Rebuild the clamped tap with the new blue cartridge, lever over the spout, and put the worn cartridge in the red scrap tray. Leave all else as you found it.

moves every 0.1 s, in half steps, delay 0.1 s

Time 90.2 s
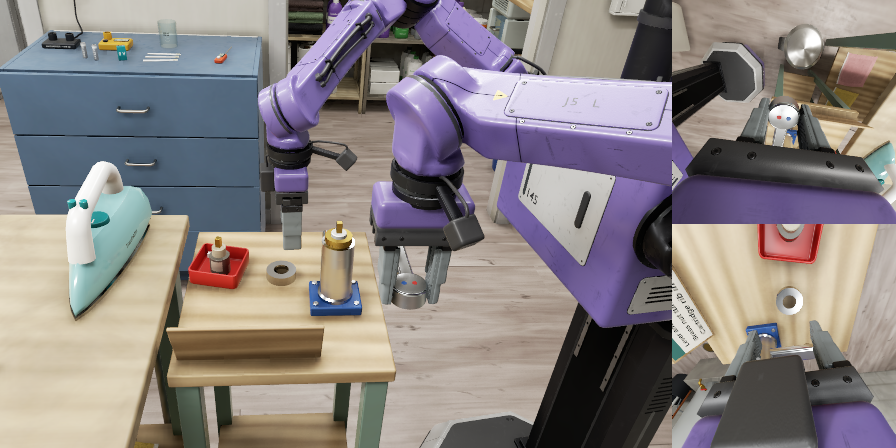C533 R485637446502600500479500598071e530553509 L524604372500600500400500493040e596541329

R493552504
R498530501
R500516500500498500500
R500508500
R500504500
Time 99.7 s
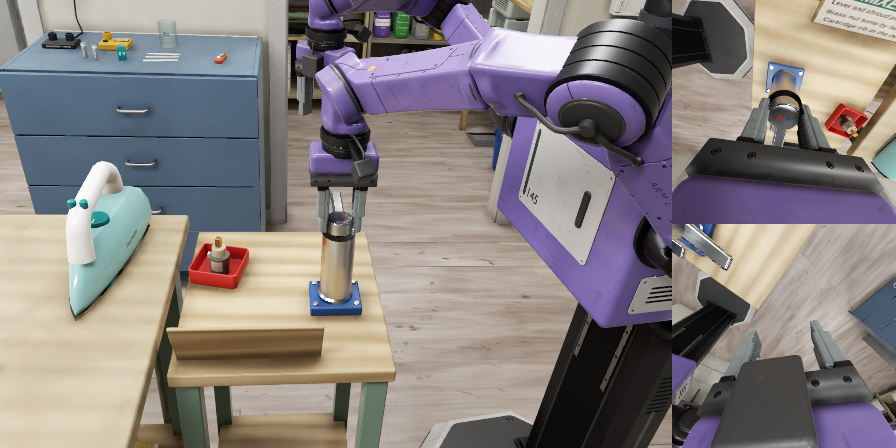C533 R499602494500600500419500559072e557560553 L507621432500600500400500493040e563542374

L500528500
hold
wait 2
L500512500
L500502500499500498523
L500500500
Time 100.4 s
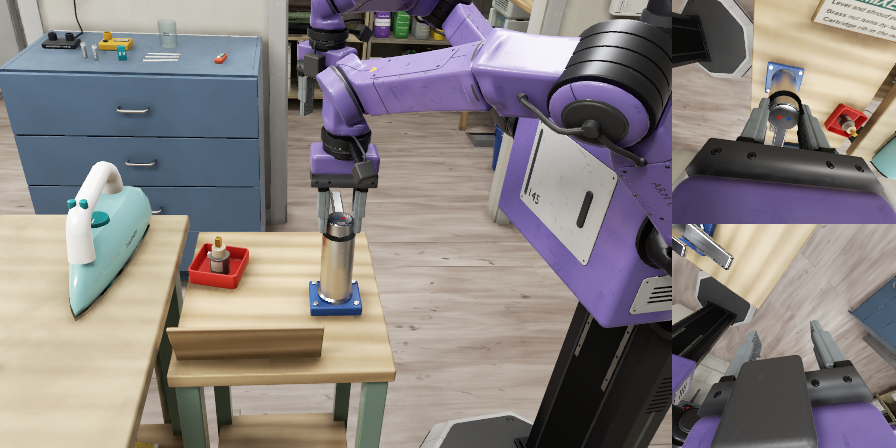C533 R500602494500600500419500559072e557560553 L507621432499600501400499493040e563542374

hold
hold
L503492500
L502472499
L502444499500500500504
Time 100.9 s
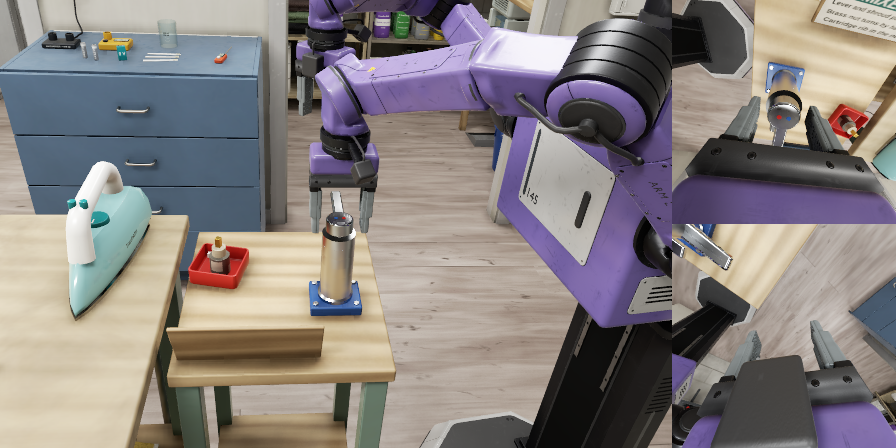C533 R499602494500600500419500559072e557560553 L507621432500600500400500493063e563542374

L510414494
L527398488500500500507
L555404475e553460463
L577422461499500498505
L595444454
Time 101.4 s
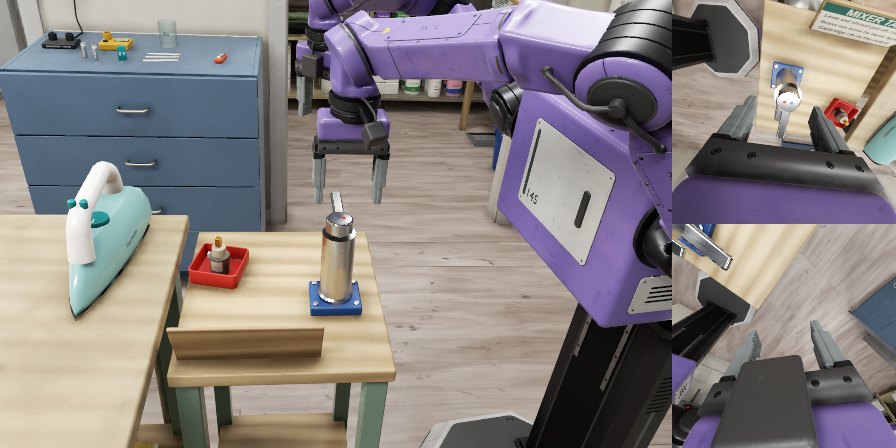C533 R499603494500600500419500559072e557560553 L512604430500600500400500493079e572535369

L595458451
L581472460
L561482470
L536490483
hold
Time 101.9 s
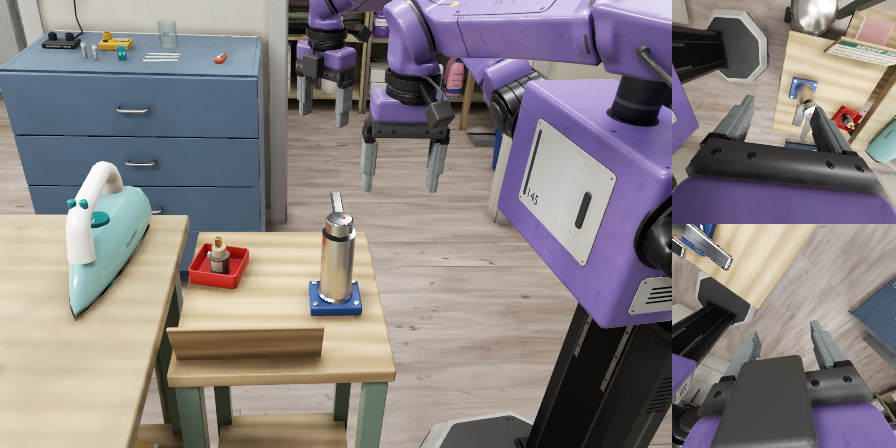C533 R499602494500600500419500559072e557560553 L528596421500600500400500493079e584529359

hold
L500500500500500500500
hold
hold
hold
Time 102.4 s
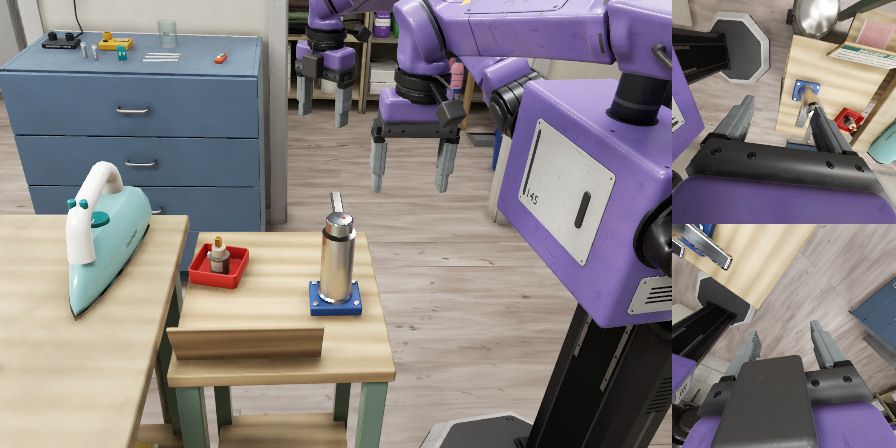C533 R499602494500600500419500559072e557560553 L529596421500600500400500493079e585529359

hold
hold
hold
hold
hold
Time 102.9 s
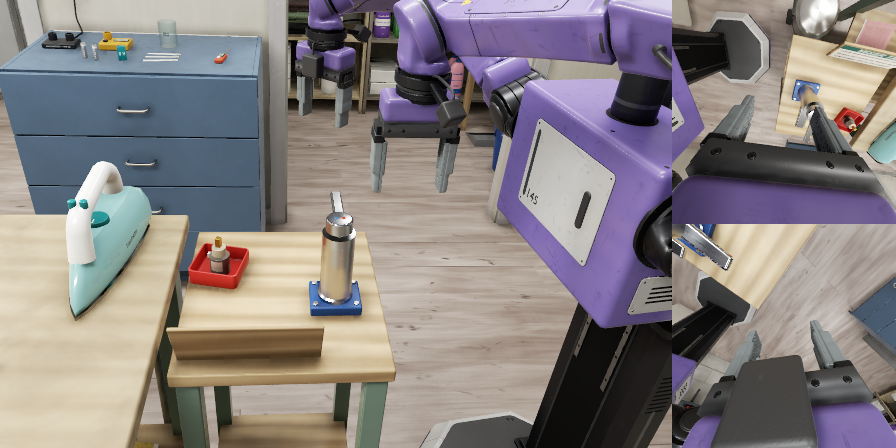C533 R499602494500600500419500559072e557560553 L529596421500600500400500493079e585529359

done
